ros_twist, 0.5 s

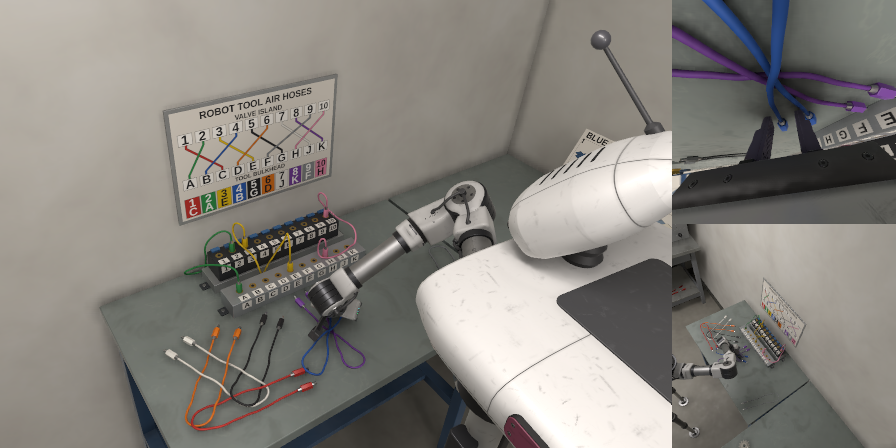R 699 10 18, 43 -48 -77, 75 67 1, 30. Base. Camera -142 542 1025, 69 -41 -60, -47 -88 6

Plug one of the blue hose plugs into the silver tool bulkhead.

twist: {linear: {x: 0.018, y: -0.035, z: -0.001}, angular: {x: 0.00, y: 0.00, z: 0.00}}
gripper: {position: 0.030}
cmd_vel: {linear: {x: 0.000, y: 0.000}, angular: {z: 0.000}}
